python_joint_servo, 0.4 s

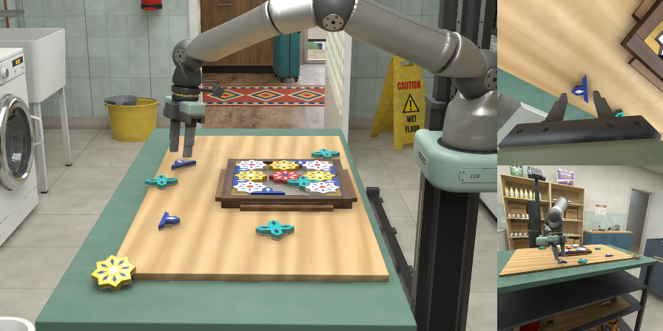R joints 74 61 -40 65 47 63 113, 16 -686 57, 10 -11 -99, 77 63 0, 49. Torso joints 510. Camera 1588 -478 529, -95 -3 -31, -3 100 -1
arm.servo_j([1.293, 1.072, -0.703, 1.137, 0.819, 1.095, 1.972])
arm.gripper.move(0.049)
torso.move(0.510)

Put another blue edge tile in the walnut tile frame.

arm.servo_j([1.292, 1.167, -0.753, 0.963, 0.728, 1.242, 2.096])
